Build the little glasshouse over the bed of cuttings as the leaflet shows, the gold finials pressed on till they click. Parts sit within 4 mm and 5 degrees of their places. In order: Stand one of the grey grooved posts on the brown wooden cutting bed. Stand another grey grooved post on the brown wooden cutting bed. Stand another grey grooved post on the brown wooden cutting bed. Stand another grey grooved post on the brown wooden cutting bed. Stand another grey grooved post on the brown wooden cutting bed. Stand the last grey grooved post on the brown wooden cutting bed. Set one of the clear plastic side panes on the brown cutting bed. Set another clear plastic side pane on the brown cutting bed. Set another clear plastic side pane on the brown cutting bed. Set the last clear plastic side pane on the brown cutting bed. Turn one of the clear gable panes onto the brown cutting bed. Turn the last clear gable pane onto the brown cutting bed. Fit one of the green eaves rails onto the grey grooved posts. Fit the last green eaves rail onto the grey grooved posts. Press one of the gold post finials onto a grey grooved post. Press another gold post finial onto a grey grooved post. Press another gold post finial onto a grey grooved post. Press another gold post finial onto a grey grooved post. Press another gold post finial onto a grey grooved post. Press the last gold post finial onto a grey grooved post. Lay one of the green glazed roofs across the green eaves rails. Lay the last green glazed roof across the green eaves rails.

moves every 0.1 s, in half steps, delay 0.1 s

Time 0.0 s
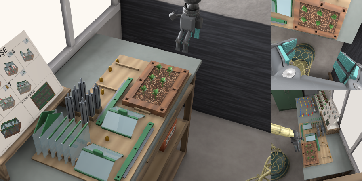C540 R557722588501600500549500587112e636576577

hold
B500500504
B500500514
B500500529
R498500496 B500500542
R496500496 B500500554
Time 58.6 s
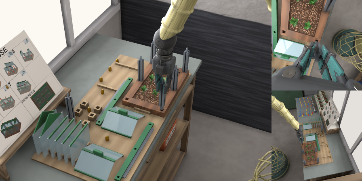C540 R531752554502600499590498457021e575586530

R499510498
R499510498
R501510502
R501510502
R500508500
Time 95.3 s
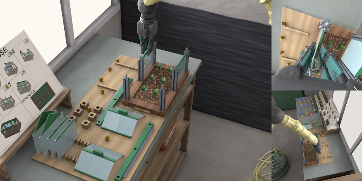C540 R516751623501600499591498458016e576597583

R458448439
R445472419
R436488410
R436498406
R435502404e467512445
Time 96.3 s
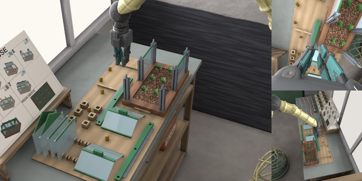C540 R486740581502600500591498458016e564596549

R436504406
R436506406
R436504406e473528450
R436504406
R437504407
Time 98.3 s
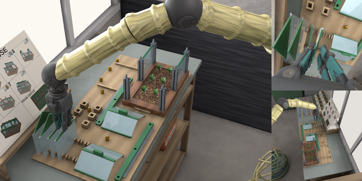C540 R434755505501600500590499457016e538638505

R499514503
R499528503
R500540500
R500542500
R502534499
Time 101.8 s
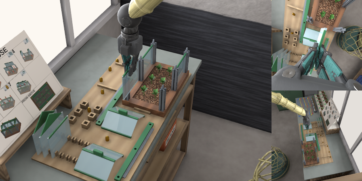C540 R500722547500600499591499458003e581581525

R591466559e571458534
R591468559e572462535
R591472559
R590476557
R585490554
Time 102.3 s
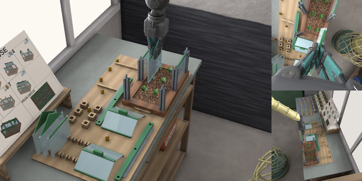C540 R524714562500600499591499458003e601570535

R576510548
R551540533
R524560518
R506560505e457518522
R500546500
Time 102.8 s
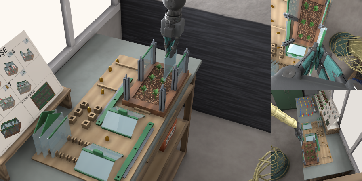C540 R538722571501600499591498458003e606568542

R503524501
hold
hold
hold
R500500500
R500504500
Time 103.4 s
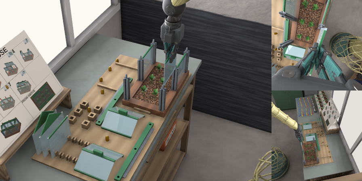C540 R539727571501600499591499458003e602570544

R500506500
R500508500
R500508500
R502508499
R502508499
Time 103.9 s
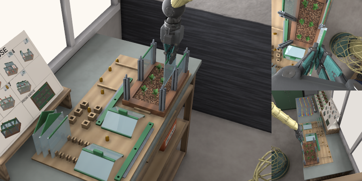C540 R538729571501600499591498458003e600571545

R500508500
R500508500
R500508500
R502508499
hold
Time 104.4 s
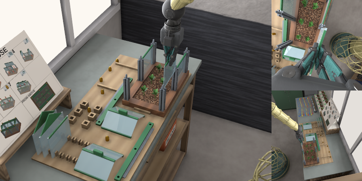C540 R539731572501600499591498458003e598572546

hold
hold
R499514498
R499534498
R500552500
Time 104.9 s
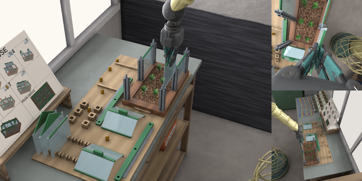C540 R539733571501600499591499458003e596573546

R500562500
R500566500
R500568500
R500562500
R500554500
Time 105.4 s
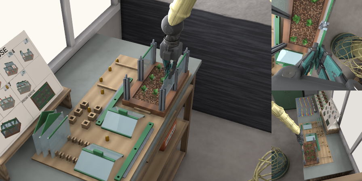C540 R539750571501600499591498458003e582582552

R502538499
R502522499
R502510499
hold
R501500497500500500500
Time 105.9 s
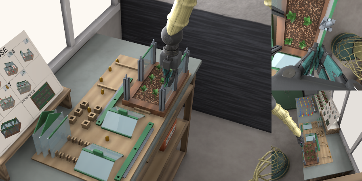C540 R539759572501600499591499458003e575588556

R499500498
R500500500500500500510
hold
hold
hold
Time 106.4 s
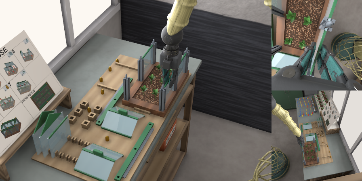C540 R539759572501600498591499458016e575588556

hold
hold
R499480498
R499458498e535472491
R498434497
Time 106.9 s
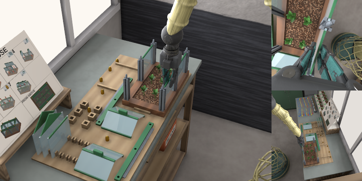C540 R538758572501600498591498458016e576587555

R493422493500500500503
R467430479500500500503
R439450464
R417472453
R405488446501500502500e465518452
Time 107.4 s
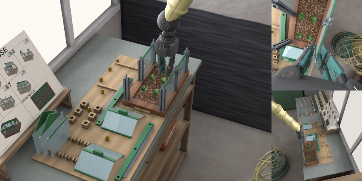C540 R532740567500600498591499458019e587578546

R403498443501500502500e456526457
R406504443
R404506444
R403506443499500503500
R404506444
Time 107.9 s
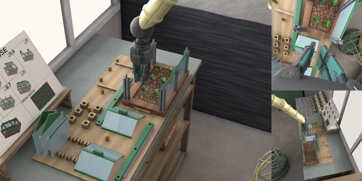C540 R506739553501600500591499458019e575586533

R404504444
R404504444
R404506444e456544467
R404506444501500504500e457548469
R404506444e457550469
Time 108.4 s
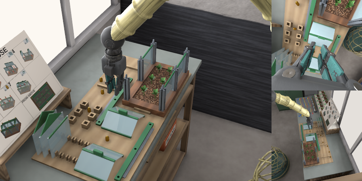C540 R479741538500600500591500457019e562597521

R404504444e457554469
R404504444e456558472
R404506444501500502500e456564472
R404506444
R407510445
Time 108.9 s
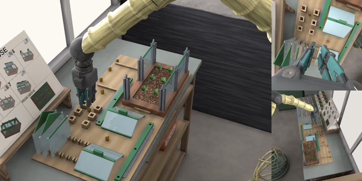C540 R453742522499600501590501457019e550613512

R408518447
R418536454501500504500
R434550463
R461552478
R486544493
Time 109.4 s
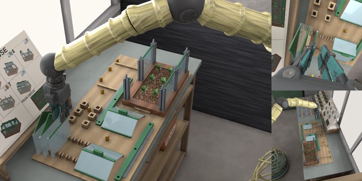C540 R430749509499600502590502457019e538636507

R498524501
hold
hold
hold
R502514499
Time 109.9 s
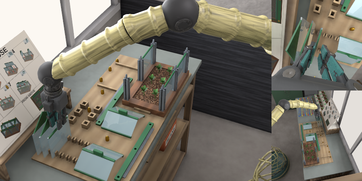C540 R428755508498600502590503457019e536641507

R502530499
R500540500
R498540501
R500532500
R500520500498500501500
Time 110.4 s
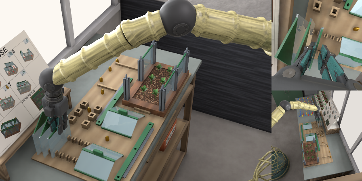C540 R428763508498600502590503457019e534646507

R500510500
hold
hold
R502498499500500500481
hold
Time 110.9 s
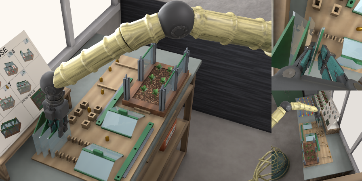C540 R428766509497600501590503457019e533647507

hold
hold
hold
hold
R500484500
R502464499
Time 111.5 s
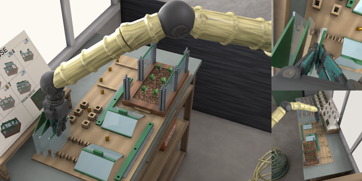C540 R428766509497600501590503457003e533647507

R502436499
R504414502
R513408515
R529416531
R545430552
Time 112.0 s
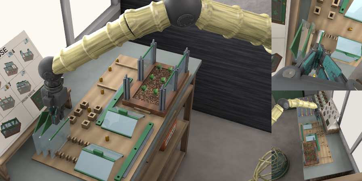C540 R429748510497600501590503457000e538635507

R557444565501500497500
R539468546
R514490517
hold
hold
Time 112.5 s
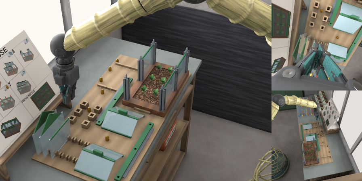C540 R439736521498600501590503457000e545620512

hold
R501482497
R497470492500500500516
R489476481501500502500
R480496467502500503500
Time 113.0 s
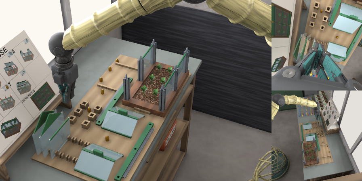C540 R439733520498600501590502457000e546619512

R471532457503500505500
R466562450503500508500
R471582454502500506500
R480584467502500503500
R488570482502500503500
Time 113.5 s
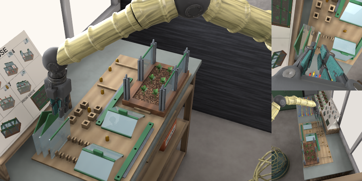C540 R431743509494600504590507457016e542630504

R494550492
R499524498
hold
hold
hold
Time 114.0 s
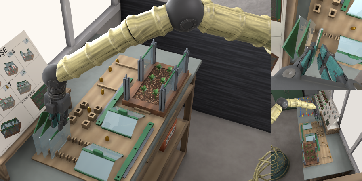C540 R430755507493600505590509457016e538638502

R497514499498500501500
R496530501
R496540501
R496542501
R498534501
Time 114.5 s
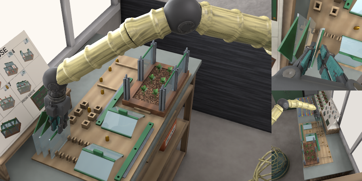C540 R429760507492600504590509457016e537641503

R500520500
R500510500
hold
hold
R502498499500500500484
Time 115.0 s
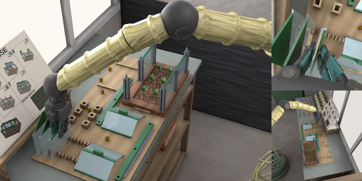C540 R428766507492600504590509457016e535645503

hold
hold
hold
hold
hold
R502484499
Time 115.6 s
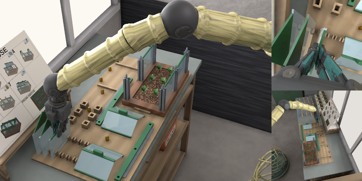C540 R429766507492600504590509458003e535645503

R502464499
R504434499500500500500
R511420505
R524416525
R539422546499500498500
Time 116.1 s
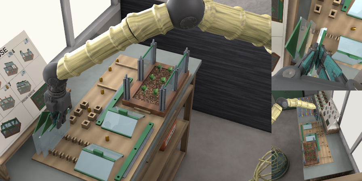C540 R430752508492600504590509458003e539637503

R551434564498500497500
R560446573499500496500
R565456577499500496500e536430546
R568460579499500496500e538432549
R568462582499500496500e539438546
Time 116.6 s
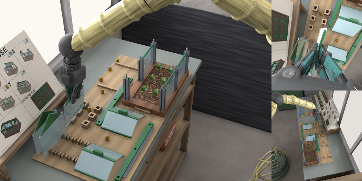C540 R445736526494600502590507458003e549616511

R570464581e539444546
R568464579499500496500
R568464582
R568464582499500496500
R570464581
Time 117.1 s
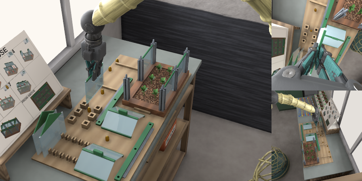C540 R464727547496600501591504458003e560599524

R570464581499500496500
R568464579
R567464580499500496500
R568464579
R570466581499502496500e548466549
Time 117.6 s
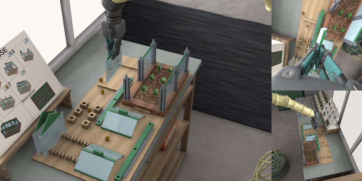C540 R483717569498600500591501458003e573588537

R570472581e545470549
R563490575499500496500e535480544
R554510565e520492540
R534536542e499506530
R517558522e479518522
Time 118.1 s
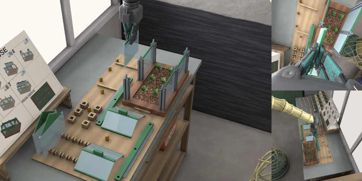C540 R499715588500600498591499458003e584581550

R506560505e470522513
R500546500e475518510
R500524500e486512505
Re497504502
hold
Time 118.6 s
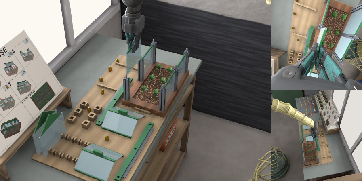C540 R500727590501600499591498458003e578585554

hold
hold
hold
R502500499
R501504497
R499508498
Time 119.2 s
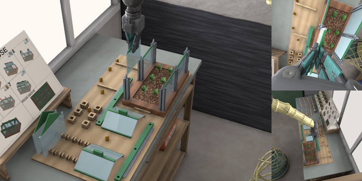C540 R500727590501600499591499458003e578585554

R500508500
R500508500499500498500
R502508499
R500508500
R499508498
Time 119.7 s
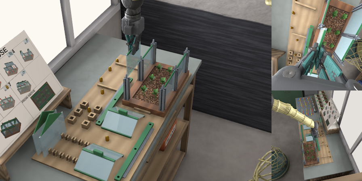C540 R500729590502600498591498458003e577586555

R499508498
R502508499
R502506499
hold
hold
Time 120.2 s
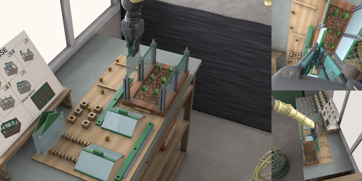C540 R500732590502600498591498458003e575588555

hold
R500514500
R500532500
R500552500
R500564500
R502568499
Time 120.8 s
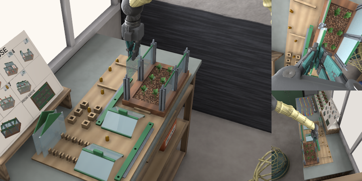C540 R500738590502600498591498458003e572591556

R502566499e469534521
R502562499e470534520
R500554500e471532515
R502540499e480524509
R501522497e487514506
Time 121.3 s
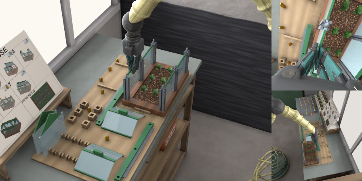C540 R500756590502600498591498458003e563600561

R501508497e495506503
hold
R500500500
hold
R500500500500500500510
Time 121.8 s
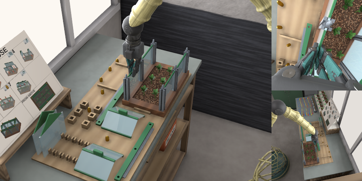C540 R500759590502600498591498458003e561602562

hold
hold
hold
hold
hold
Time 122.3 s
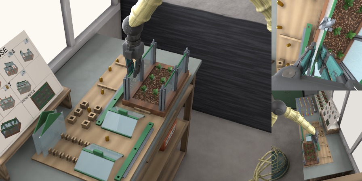C540 R500759590502600498591498458016e561602562

R502482499
R502460499
R498434497
R494420492
R475426474
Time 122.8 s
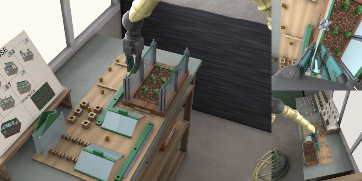C540 R500751589502600498591498458016e565597560

R454440454
R436460437e490500449
R426474427e477512448
R424486424e470520448
R422490425501500502500e468526449
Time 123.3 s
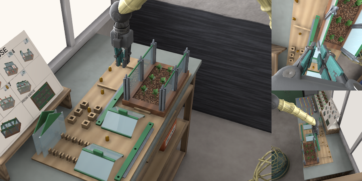C540 R487737577502600499591498458016e566594547

R424494424
R424492424
R424492424
R422492425
R424494424
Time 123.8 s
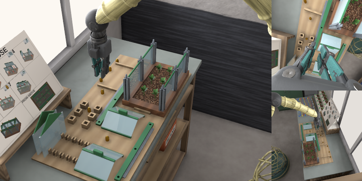C540 R466734556502600500590498457016e557603533

R424494424
R424492424
R424492424
R424494424
R422494425
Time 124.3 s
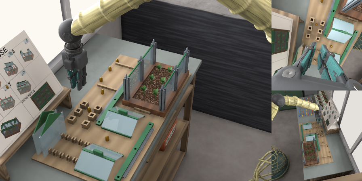C540 R445732536502600500590498457016e547615521

R424500424
R426508427
R434526436
R448540448
R470546470
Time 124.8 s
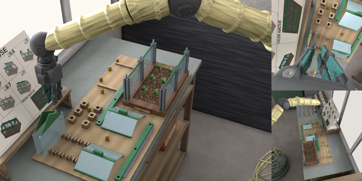C540 R424733516502600500590498457016e537636513

R488540489
R499522498
hold
R500500500
hold
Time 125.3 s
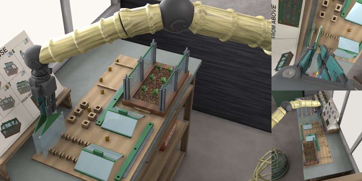C540 R420742512501600500590499457016e533645512

hold
hold
R500516500
R498536501
R498552501
